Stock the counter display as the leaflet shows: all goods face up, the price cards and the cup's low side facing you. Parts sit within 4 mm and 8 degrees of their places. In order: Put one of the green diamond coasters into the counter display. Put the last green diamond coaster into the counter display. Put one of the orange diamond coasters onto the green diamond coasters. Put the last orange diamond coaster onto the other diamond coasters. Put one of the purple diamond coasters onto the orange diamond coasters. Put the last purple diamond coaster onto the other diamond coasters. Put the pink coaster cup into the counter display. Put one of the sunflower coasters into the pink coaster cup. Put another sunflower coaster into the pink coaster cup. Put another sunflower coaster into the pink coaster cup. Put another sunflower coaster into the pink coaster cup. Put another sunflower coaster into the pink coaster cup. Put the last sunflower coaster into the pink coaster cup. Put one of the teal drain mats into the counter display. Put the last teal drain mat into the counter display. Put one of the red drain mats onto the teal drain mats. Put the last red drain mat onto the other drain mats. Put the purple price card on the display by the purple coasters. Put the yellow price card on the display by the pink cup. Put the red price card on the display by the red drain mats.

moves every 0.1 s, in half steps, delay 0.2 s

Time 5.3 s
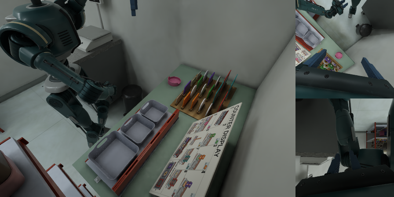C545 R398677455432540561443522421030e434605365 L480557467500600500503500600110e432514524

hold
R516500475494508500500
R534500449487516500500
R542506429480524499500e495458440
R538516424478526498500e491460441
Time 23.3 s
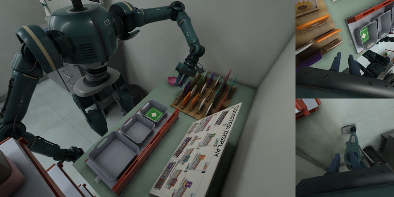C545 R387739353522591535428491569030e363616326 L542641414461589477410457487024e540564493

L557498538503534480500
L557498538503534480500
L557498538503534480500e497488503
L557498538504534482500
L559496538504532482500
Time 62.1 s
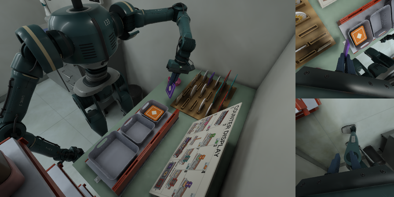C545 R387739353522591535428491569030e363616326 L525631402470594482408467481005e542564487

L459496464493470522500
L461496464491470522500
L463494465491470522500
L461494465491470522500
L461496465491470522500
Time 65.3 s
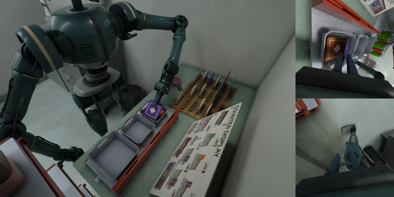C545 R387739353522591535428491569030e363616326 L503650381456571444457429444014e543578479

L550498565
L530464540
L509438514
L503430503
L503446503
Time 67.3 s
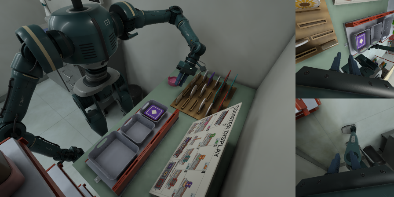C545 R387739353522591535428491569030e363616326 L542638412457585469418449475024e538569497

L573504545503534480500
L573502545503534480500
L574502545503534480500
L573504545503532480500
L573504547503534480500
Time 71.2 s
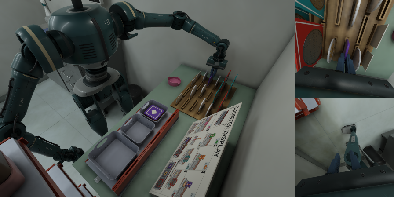C545 R387739353522591535428491569030e363616326 L604651449500600500422500562005e542572487

L478402487500490504500e495464521
L458418473499482509500e496470517
L436452460499474513500e494484513
L422486450498468518500e496498512
L416506448499466520500e499502509
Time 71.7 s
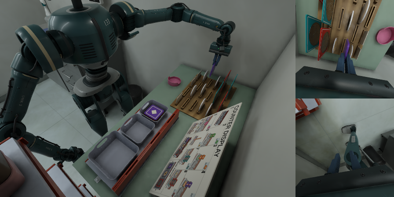C545 R387739353522591535428491569030e363616327 L598627446497600499416498555005e540564493

L418510446496466518500e500504504
L417508444496466518500e498502505
L415508444496464518500e501502504
L416510446498464518500
L418508447498466518500
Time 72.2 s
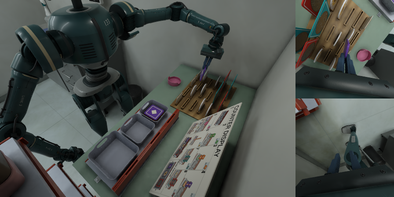C545 R387739353522591535428491569030e363616326 L576628432482598494405484527005e539565494

L419508445496466518500
L419508445497466520500
L419506445497466520500
L420506447495466521500
L420506447494466519500
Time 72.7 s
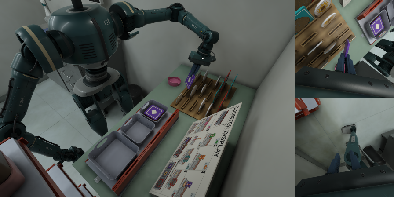C545 R387739353522591535428491569030e363616326 L554630417469594484405468497005e539567494

L422506446494466519500
L424506445495468521500e505502490
L425506447495468521500
L425504447497468520500
L423506448495466521500
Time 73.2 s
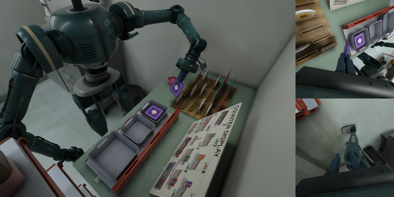C545 R387739353522591535428491569030e363616326 L533632403459586470418451471005e540568492

L424506445495466521500
L425506447495468521500
L430504450495470521500
L435504452496470518500e509506473
L447504462497476514500e508504476
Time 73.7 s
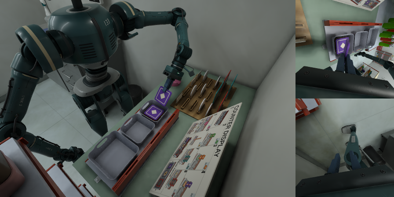C545 R387739353522591535428491569030e363616326 L513633389455577454441436451005e542572487

L462502472495482510500e506502481
L480500486498490507500
hold
L500500500
hold
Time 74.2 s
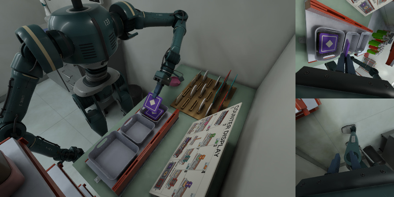C545 R387739353522591535428491569030e363616326 L502634381456571445457429444005e543572483

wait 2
L500520500
L500538500
L503550501
L503550501
L501546502
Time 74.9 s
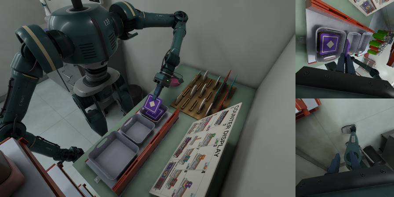C545 R387739353522591535428491569030e363616326 L502639381456571445457429444005e543575481

L500536500
L502520499
hold
hold
L501502502499500498510
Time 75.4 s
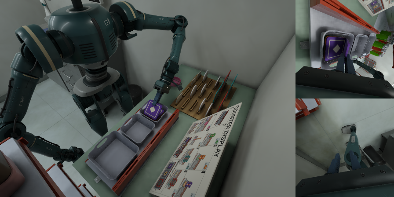C545 R387739353522591535428491569030e363616326 L503648381456570445457429444005e543579480

L501502502499500498509
L500500500
hold
L504500505
L529508536
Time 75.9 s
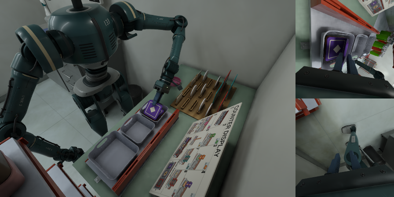C545 R387739353522591535428491569030e363616326 L503648382456571444456429445014e543579480

L550508565
L542482555
L518450525
L505432507
L503434503
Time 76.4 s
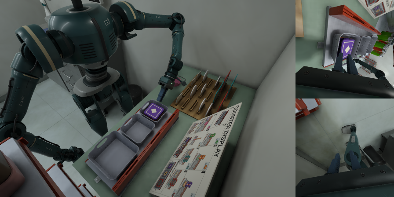C545 R387739353522591535428491569030e363616326 L510646392456570444456429445014e539576492

L503458503
hold
hold
hold
L506506521504508494512
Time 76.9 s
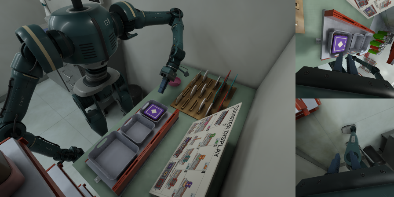C545 R387739353522591535428491569030e363616326 L511635392456571444456429445014e539573495

L510512543506518487500
L516516560508524482500
L518520570509528479500
L520520576511530477500
L520520576511530477500
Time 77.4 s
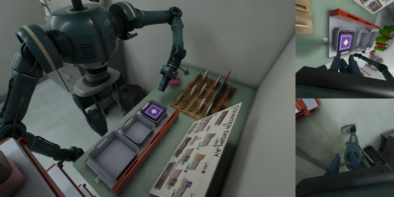C545 R387739353522591535428491569030e363616326 L514638402457577453442437448026e536571501

L521520573511530477500
L521520573511530477500
L524520574511528477500
L524520574511528477500
L521520573511530477500
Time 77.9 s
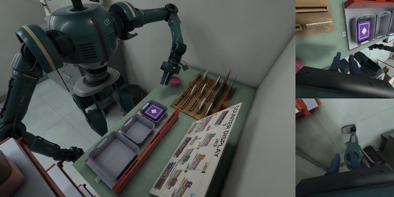C545 R387739353522591535428491569030e363616326 L519643422465589472418456463026e530569510

L523520573511530477500
L523518573511530477500
L524518574511530477500
L524518574511528477500
L525516572511528477500e465492532
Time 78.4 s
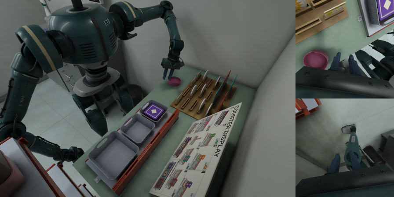C545 R387739353522591535428491569030e363616326 L525648441479597488404478485026e522566518

L524518570511528477500e464494530
L521520562509526479500e467494527
L515530546507518485500
L509538524505510492500
L504526509
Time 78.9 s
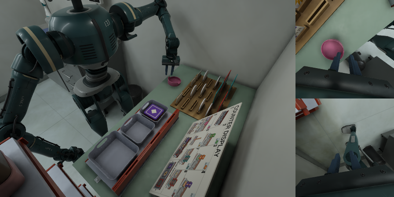C545 R387739353522591535428491569030e363616326 L532653459498600499400498508026e514564525

L503510501500502500500
hold
hold
L496510501500506500500
L493520505499510498500
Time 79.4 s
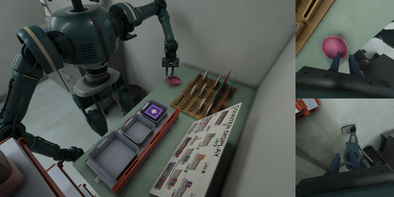C545 R387739353522591535428491569030e363616326 L532658461500600500401500512026e515564524

L494532507499512498500
L496538506500510500500
L497538503
L498530501
L500516500
